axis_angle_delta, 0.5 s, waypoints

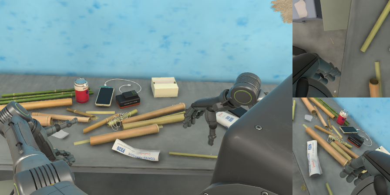R 432 -337 995, -4 13 -99, 98 -17 -6, 98, tips 17 -2 148, 25 113 149, 5 113 150, -15 114 145, -33 115 127. L 750 -22 943, -6 -94 -33, 7 -34 94, 114, tips 18 13 147, 25 -124 148, 5 -125 149, -15 -125 145, -33 -123 122. Camera 75 338 1641, 55 -61 -57, -71 -70 5

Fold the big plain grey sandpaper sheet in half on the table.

right position: -0.6 0.6 1.1; rotation: 0.39 0.87 0.28 0.2; gripper: 11.4; thumb: 0.1 -1.1 -0.1; index: 0.0 1.0 -0.1; middle: 0.0 1.2 0.0; ring: 0.0 1.1 0.0; little: 0.0 0.7 -0.4
left position: 0.1 0.0 0.0; rotation: -0.11 -0.95 0.28 0.4
